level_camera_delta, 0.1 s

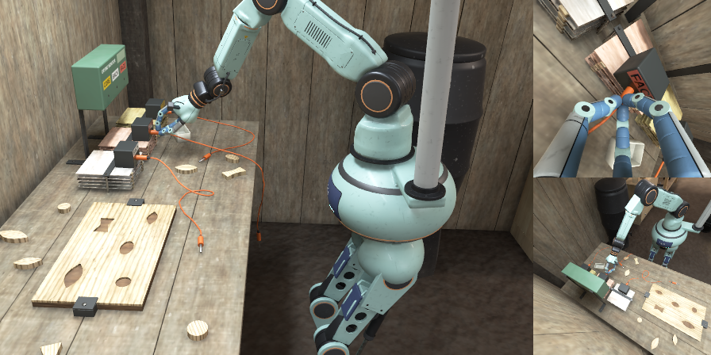R -317 627 1494, -73 68 7, -26 -37 89, 4, tips 0 -9 148, 10 3 147, -8 6 149. Base. Camera 1529, 2 47 88, 100 -3 0

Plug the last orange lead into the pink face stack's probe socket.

R488504501500500501496t500503497i497498498m501498496 B500500500
